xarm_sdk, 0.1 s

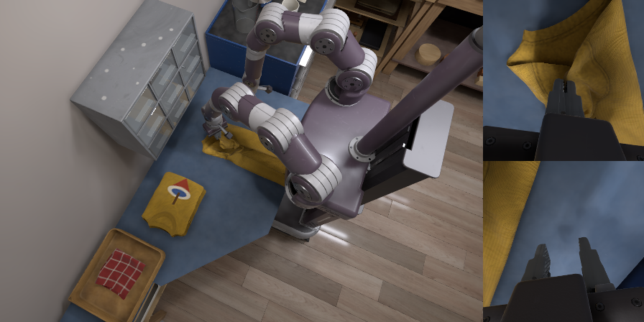R 420 -163 862, 11 1 -99, 63 -77 6, 39. L 475 23 840, -1 0 -100, -53 -85 0, 3. Base. Camera 164 445 1957, 13 -30 -94, -91 -41 0
right.set_servo_cartesian([420.1, -162.6, 861.9, 176.4, -5.2, 39.7])
right.set_gripper_position(355)
left.set_servo_cartesian([475.4, 23.3, 840.0, 179.8, 0.7, -32.3])
left.set_gripper_position(24)
base.move(0.0, 0.0, 0.0)

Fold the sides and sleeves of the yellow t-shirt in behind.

right.set_servo_cartesian([420.1, -162.5, 861.9, 176.4, -5.2, 39.7])
left.set_servo_cartesian([477.3, 23.9, 841.0, 180.0, 0.3, -31.3])
left.set_gripper_position(37)
base.move(0.1, 0.0, 0.0)
